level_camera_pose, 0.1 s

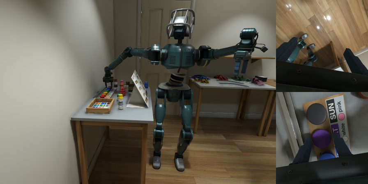R -320 460 1674, 1 96 27, 100 1 -5, 50. L 595 139 878, 1 100 0, -76 0 -65, 110. Base. Camera 1299, 1 29 96, 100 -2 0
R420615669501596527600501495050 L649535469501600500424500435110 B500500500

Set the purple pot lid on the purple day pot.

R420615669501596527600501495058
